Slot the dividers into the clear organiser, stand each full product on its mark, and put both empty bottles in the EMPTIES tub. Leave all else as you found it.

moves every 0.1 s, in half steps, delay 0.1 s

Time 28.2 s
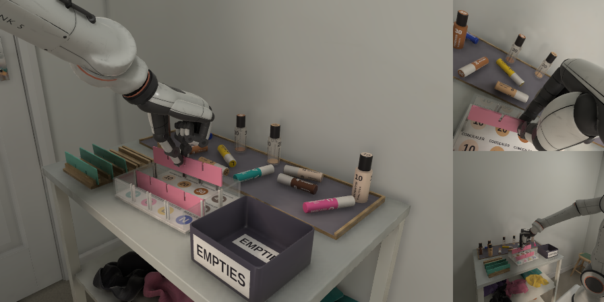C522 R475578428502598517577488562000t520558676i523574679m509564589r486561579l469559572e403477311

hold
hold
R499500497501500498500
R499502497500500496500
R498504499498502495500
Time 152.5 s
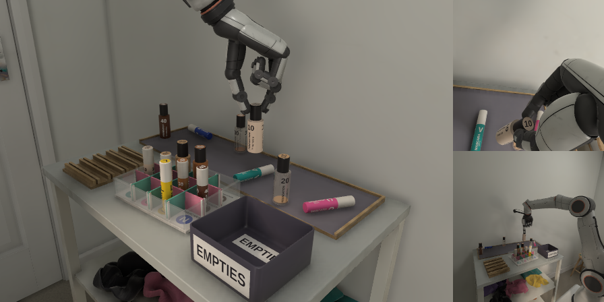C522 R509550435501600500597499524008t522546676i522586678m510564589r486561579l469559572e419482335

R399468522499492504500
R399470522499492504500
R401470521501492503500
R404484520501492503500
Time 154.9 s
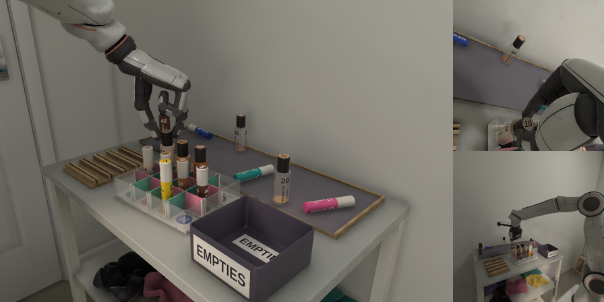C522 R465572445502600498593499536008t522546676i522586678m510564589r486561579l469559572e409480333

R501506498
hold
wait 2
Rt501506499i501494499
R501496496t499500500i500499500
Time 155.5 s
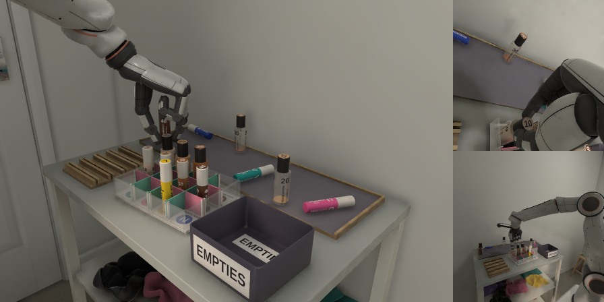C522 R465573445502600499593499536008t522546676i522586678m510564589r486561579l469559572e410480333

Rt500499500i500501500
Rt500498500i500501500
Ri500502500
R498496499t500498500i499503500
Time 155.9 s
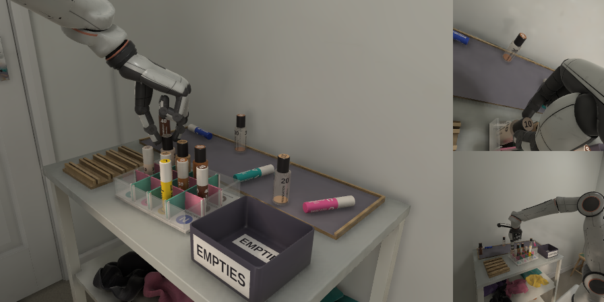C522 R466573445502600499593499536012t522544677i522588678m510564589r486561579l469559572e410480333

R498496506500498500500t500492500i499508500m500498506r500500504l501498505
R496498516500494500500t500490500i499510500m500499506r500498505l500498504
R494496532500490500500m499499511r500497510l501497508
R491488548500484500500m499500507l500499504
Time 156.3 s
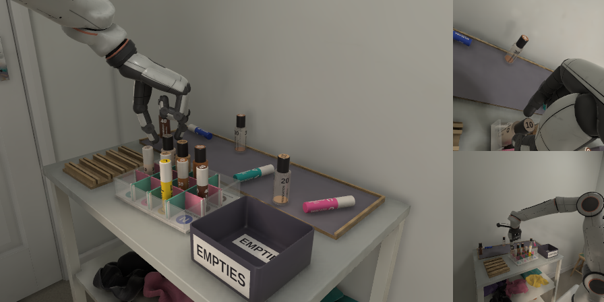C522 R465573448502600498592499539024t522535677i521598678m509563594r486559584l469557576e410481335

R488484568500476500500m500501505r500500505
R486482583502472501500m500500503r500500503l501500502
R483480590502470501500m500500503r500500503l501500502
R481478596504468501500m500500503l501500502
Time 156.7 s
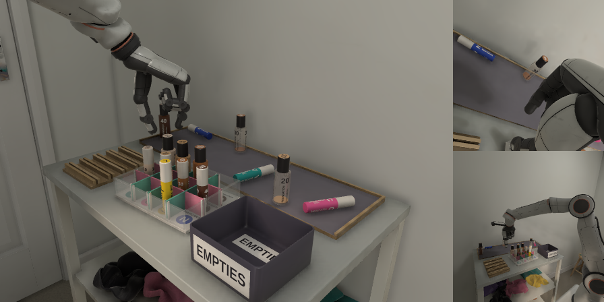C522 R462569464502600498584500555027t522533677i521600678m509562602r486558592l469556581e412484346

R481478600504468501500m500500503l500500503
R482478598504468501500t500503500i500496500r500499501l500499503
R483478597504468501500i500496499
R483478597504468501500t500507499i501492499m500500497r500500497l501500498
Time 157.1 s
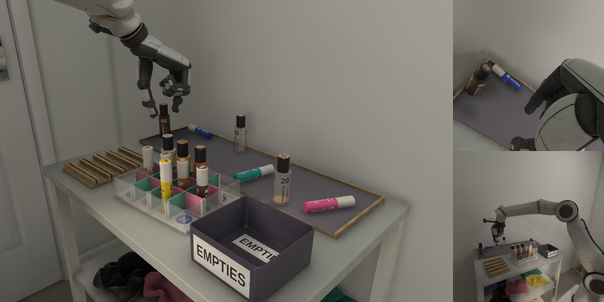C522 R458565486501600498568501573024t522535677i521598678m509562605r486557594l469555584e415493361

R484482595504468501500t499500500i500499500m500500501r499500500l501500500
R484486588504470501500t500503499i500496499m499500500r500500499l501500500
R487494575504476501500t500499500i499501500m500500502r500500502l500500502
R490504556504482501500m500500501l500500501
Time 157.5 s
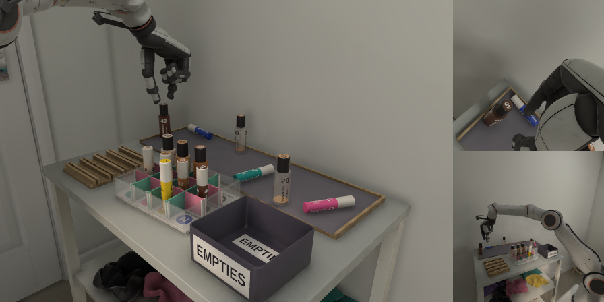C522 R455562506501600498549501587018t521538676i522594677m509562604r486557593l470555584e419508377

R493510534504488501500t500499501
R497512514504494501500
R501506503
hold
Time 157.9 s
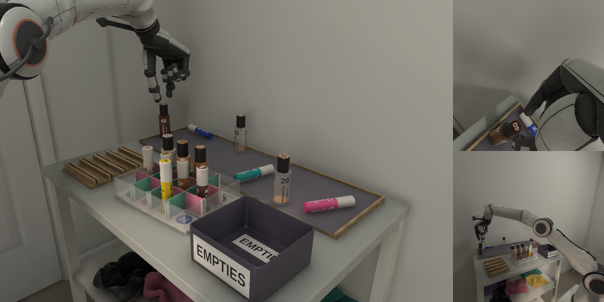C522 R453565513500600499542501591020t521537677i521596678m509561605r486557594l470555585e420513381

hold
hold
R496504499
R494514500502500501500
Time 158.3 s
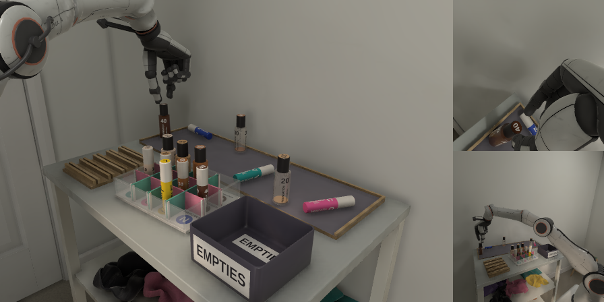C522 R453566513500600499543501590020t521537677i521596678m509561605r486557594l470555585e420513381

R494526500
R498532499t500504500i500498500
R499526497t500509500i500493500
R499516497t500506500i501489500
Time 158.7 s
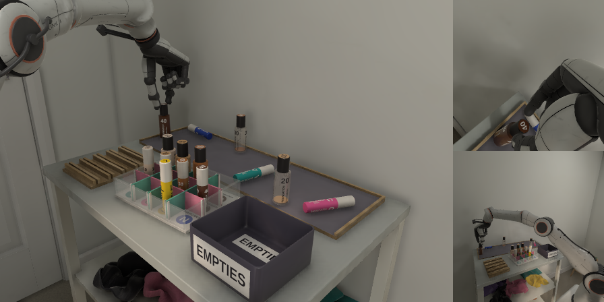C522 R452573514500600500543500590015t521542677i522593678m509561605r486557594l470555585e420512380

R501504498503500499500t500505500i500495500
R501500498t500504500i500495500
Rt500505499i500497499r500500499l500500499
Rt500508497i501492497m500500496r500500496l501501497
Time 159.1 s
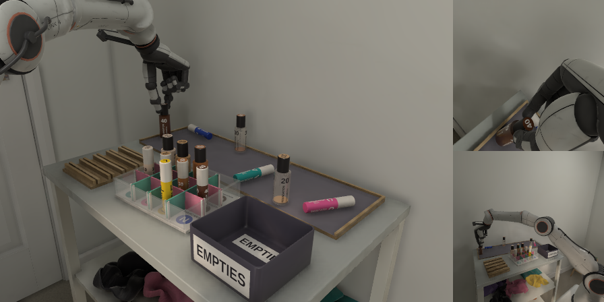C522 R452573514500600501543499590008t521545677i522588678m509562605r486557594l470555585e420511380

Rt501512496i502488496m500499495l501501496
Ri502489497m500500495r500500496l501501496
Rt501512497m500500495r500500496l501501496
Rm500500496r500500496
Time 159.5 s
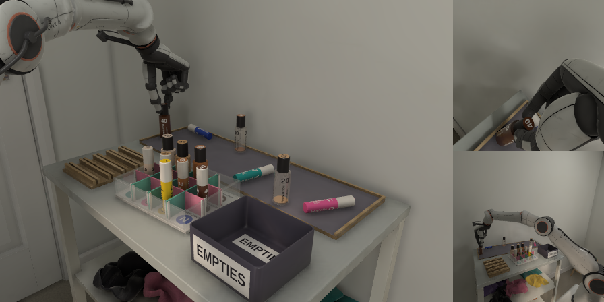C522 R452574514500600501543499590007t521546676i522586678m509562599r486557588l470557579e420512380

Rm500500496r500501496l500501497
Rm500500496r500501496l500501497
Rm500500496r500501496l500501497
R500490496m500500496r500501496l500501497
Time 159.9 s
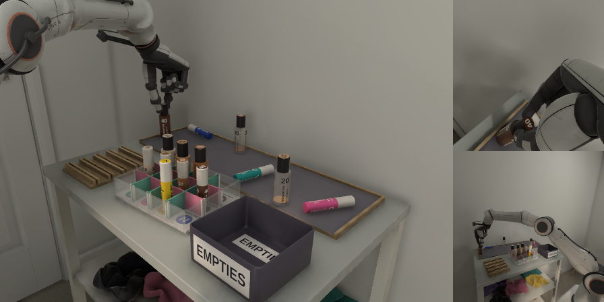C522 R452573514500600501543499590007t521546676i522587678m509562594r486558584l470558576e420512380

R500480494m500501496l500501497
R507470481500498500500r499502498
R516464465500494500500m500502498
R527462444500492500500
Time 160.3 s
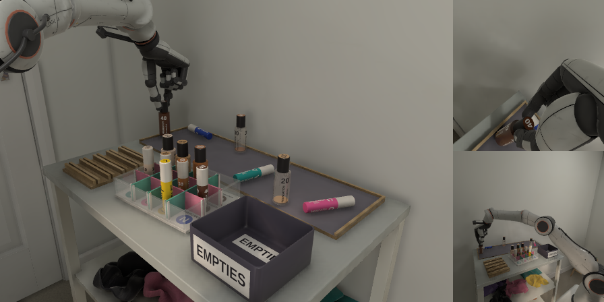C522 R454569510500600501541499591008t521546676i522587678m510563590r486560580l469559572e420508377

R533464427500488500500r500502499
R539466414500486500500
R540466411499486502500
R541466409497486501500
